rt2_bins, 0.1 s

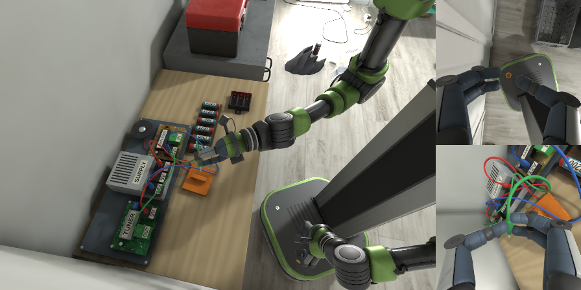R 526 -174 997, 79 -19 -59, -62 -26 -74, 3, tips 0 -9 126, 12 10 131, -12 12 131. L 281 98 742, 24 -11 -97, -43 -90 0, 21, tips 0 19 130, 12 -19 130, -12 -19 130. Base. Camera 550 135 1585, -13 -50 -86, -95 30 -3

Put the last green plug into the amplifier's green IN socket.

0 132 118 131 119 118 134 255 128 128 128 128 128 128 128 128 128 128 128 128 128 128 128 211 128 128 128 128 128 128 128 128 128 128 128 128
